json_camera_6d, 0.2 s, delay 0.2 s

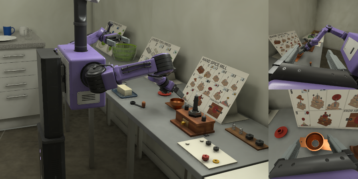R 235 20 2094, 57 47 68, 64 26 -72, 94. L -80 -284 2192, 63 33 -70, -78 24 -58, 94. Base. Camera 784, 3 -95 -32
{"right": {"position": [0.235, 0.020, 2.094], "rotation": [0.515, -0.843, 0.152, 0.644, 0.263, -0.718], "gripper": 0.094}, "left": {"position": [-0.080, -0.284, 2.192], "rotation": [0.024, -0.911, -0.411, -0.779, 0.240, -0.579], "gripper": 0.094}, "base": [0.000, 0.000, 0.000]}

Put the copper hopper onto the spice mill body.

{"right": {"position": [0.251, 0.041, 2.116], "rotation": [0.511, -0.845, 0.157, 0.651, 0.262, -0.713], "gripper": 0.094}, "left": {"position": [-0.080, -0.284, 2.192], "rotation": [0.024, -0.911, -0.411, -0.779, 0.240, -0.579], "gripper": 0.094}, "base": [0.000, 0.000, 0.000]}
